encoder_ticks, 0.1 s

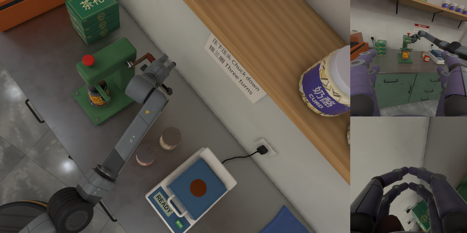R joints 77 44 -33 27 -136 47 10, 924 -706 232, 73 -35 -59, -43 44 -79, 0, tips 23 -8 175, 22 8 176, -22 8 175, -22 -10 175. L joints -7 32 21 141 -85 60 -113, 469 96 369, 54 -84 -7, -83 -54 14, 151, tips 22 88 176, 22 -88 176, -22 -88 176, -22 88 176. Torso joints 637. Camera 393 -632 1150, 32 -14 -94, 9 -98 17
2922,2550,1672,2355,502,2578,2164,0,23,-8,175,22,8,176,-22,8,175,-22,-10,175,1968,2410,2282,3656,1081,2727,759,151,22,88,176,22,-88,176,-22,-88,176,-22,88,176,637

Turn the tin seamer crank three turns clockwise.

2796,2653,1586,2566,540,2550,2329,0,23,-5,174,22,4,174,-22,6,174,-22,-7,173,1966,2409,2290,3659,1086,2731,760,151,22,88,176,22,-88,176,-22,-88,176,-22,88,176,635
